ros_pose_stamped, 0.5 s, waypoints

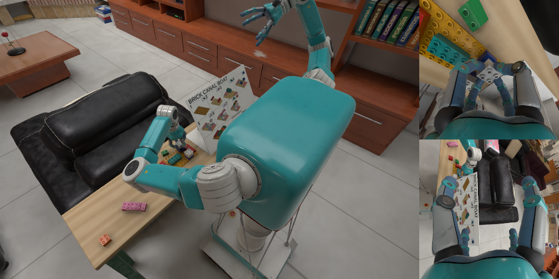R 356 -307 504, 48 69 -54, 82 -58 -1, 126, tips 0 -73 123, 72 0 123, 0 72 123, -72 0 123. L 461 61 60, -1 -15 -99, 100 -6 0, 25, tips 0 19 122, 20 0 123, 0 -19 123, -19 0 123. Base. Camera -119 489 858, 45 -50 -74, -76 -65 -2
right_pose: {position: {x: 0.3557, y: -0.3068, z: 0.5041}, orientation: {x: -0.781, y: -0.403, z: -0.423, w: 0.222}}
right_gripper: {position: 0.1261}
right_thumb: {thumb_x: 0.0000, thumb_y: -0.0726, thumb_z: 0.1232}
right_index: {index_x: 0.0724, index_y: 0.0000, index_z: 0.1233}
right_middle: {middle_x: 0.0000, middle_y: 0.0724, middle_z: 0.1233}
right_ring: {ring_x: -0.0724, ring_y: 0.0000, ring_z: 0.1233}
left_pose: {position: {x: 0.4606, y: 0.0609, z: 0.0596}, orientation: {x: 0.727, y: 0.683, z: -0.056, w: 0.054}}
left_gripper: {position: 0.0250}
left_thumb: {thumb_x: 0.0000, thumb_y: 0.0193, thumb_z: 0.1220}
left_index: {index_x: 0.0195, index_y: 0.0000, index_z: 0.1229}
left_middle: {middle_x: 0.0000, middle_y: -0.0191, middle_z: 0.1230}
left_ring: {ring_x: -0.0191, ring_y: 0.0000, ring_z: 0.1228}
base: {forward: 0.0000, left: 0.0000, turn_left: 0.000}

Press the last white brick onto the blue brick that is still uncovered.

right_pose: {position: {x: 0.3555, y: -0.3067, z: 0.5042}, orientation: {x: -0.781, y: -0.403, z: -0.423, w: 0.222}}
right_ring: {ring_x: -0.0723, ring_y: 0.0000, ring_z: 0.1233}
left_pose: {position: {x: 0.4599, y: 0.0608, z: 0.0538}, orientation: {x: 0.727, y: 0.683, z: -0.051, w: 0.047}}
left_gripper: {position: 0.0105}
left_thumb: {thumb_x: 0.0000, thumb_y: -0.0028, thumb_z: 0.1083}
left_index: {index_x: -0.0137, index_y: 0.0000, index_z: 0.0989}
left_middle: {middle_x: 0.0000, middle_y: 0.0142, middle_z: 0.0982}
left_ring: {ring_x: 0.0140, ring_y: 0.0000, ring_z: 0.0989}
